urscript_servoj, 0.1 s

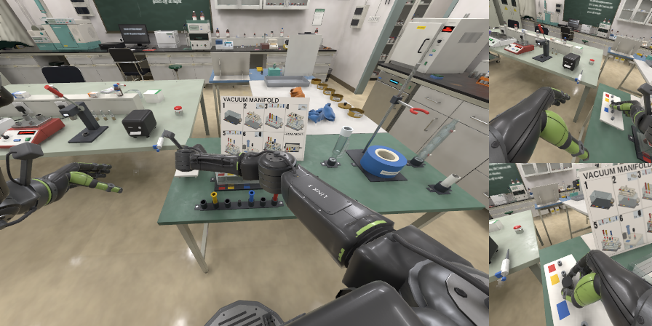R joints 77 0 -92 53 24 -64 143, 719 24 76, 57 41 -71, 58 -81 0, 10, tips 15 29 124, 15 62 126, 7 45 63, -10 42 56, -22 42 51. L joints 136 -15 147 119 -53 -60 -73, 531 234 199, 31 -64 -70, -90 -44 0, 96, tips 15 12 123, 21 -106 124, 4 -106 125, -13 -107 122, -28 -104 102. Torso joints 373. Base. Head -19 42. Camera 104 -26 549, 70 -24 -67, -32 -95 0
servoj([1.3392, -0.0001, -1.6061, 0.9229, 0.4225, -1.1194, 2.4913]) # right
rq_move(229) # right
set_thumb([0.015, 0.029, 0.124]) # right
set_index([0.015, 0.062, 0.126]) # right
set_middle([0.007, 0.045, 0.063]) # right
set_ring([-0.010, 0.042, 0.056]) # right
set_little([-0.022, 0.042, 0.051]) # right
servoj([2.3724, -0.2588, 2.5605, 2.0811, -0.9316, -1.0457, -1.2693]) # left
rq_move(0) # left
set_thumb([0.015, 0.012, 0.123]) # left
set_index([0.021, -0.106, 0.124]) # left
set_middle([0.004, -0.106, 0.125]) # left
set_ring([-0.013, -0.107, 0.122]) # left
set_little([-0.028, -0.104, 0.102]) # left
set_torso([0.373])
set_base([0.000, 0.000, 0.0000])
set_head([-0.3295, 0.7327])

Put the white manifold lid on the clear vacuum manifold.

servoj([1.4046, 0.1370, -1.5723, 1.1092, 0.4965, -1.0742, 2.3618]) # right
rq_move(255) # right
set_thumb([0.016, 0.038, 0.122]) # right
set_index([0.017, 0.052, 0.123]) # right
set_ring([-0.010, 0.044, 0.055]) # right
set_little([-0.021, 0.041, 0.051]) # right
servoj([2.3734, -0.2595, 2.5606, 2.0825, -0.9312, -1.0457, -1.2698]) # left
